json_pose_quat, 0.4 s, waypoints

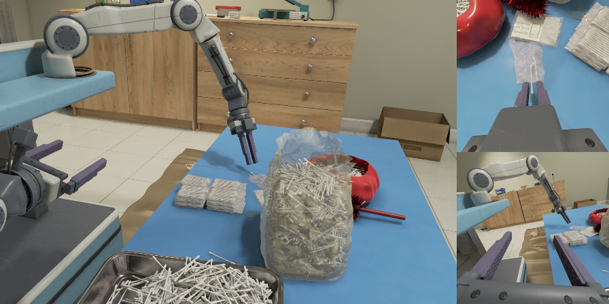R 527 -149 265, -7 99 -7, 95 5 -30, 80. L 756 408 52, 38 -35 -85, -69 -73 -1, 14. Camera 948 -687 543, -22 90 -39, 97 26 4
{"right": {"position": [0.527, -0.149, 0.265], "rotation": [0.564, -0.574, -0.454, -0.383], "gripper": 0.080}, "left": {"position": [0.756, 0.408, 0.052], "rotation": [0.098, 0.894, -0.357, 0.253], "gripper": 0.014}}

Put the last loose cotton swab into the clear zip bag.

{"left": {"position": [0.757, 0.319, 0.122], "rotation": [0.088, 0.909, -0.303, 0.272]}}
